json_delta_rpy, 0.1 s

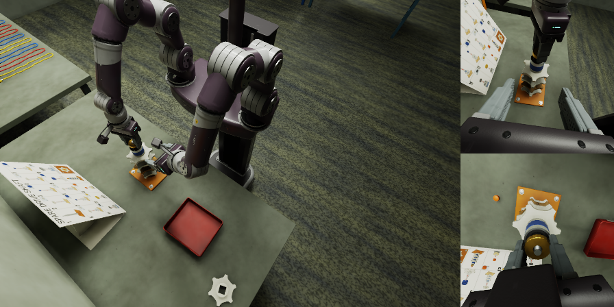R 390 -164 264, 0 0 -100, -34 94 0, 38. L 393 -1 335, -1 -82 -58, -100 2 -1, 71. Base. Camera 585 408 1001, -45 -27 -85, -57 82 4

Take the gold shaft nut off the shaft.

{"right": {"rotation": {"roll": 0.0, "pitch": 0.0, "yaw": 1.9}, "grip": 0.00}}
